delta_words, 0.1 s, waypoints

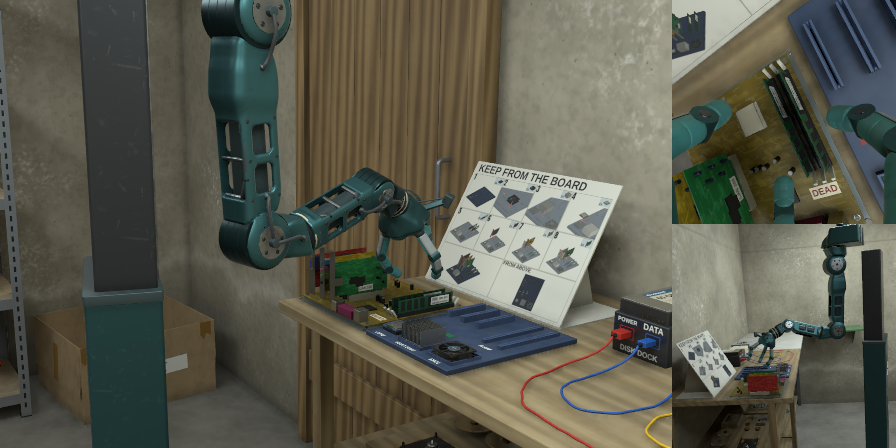R 164 421 1627, 32 88 36, -40 47 -79, 82, tips 0 -55 153, 41 23 153, -40 23 153. Base. Camera 522, 0 21 98, 100 0 0

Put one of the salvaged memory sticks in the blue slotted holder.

R right 3 down 7 away 2 tipnear 5 tipleft 4 close 26t500513500i486492500m514492500 B500500500
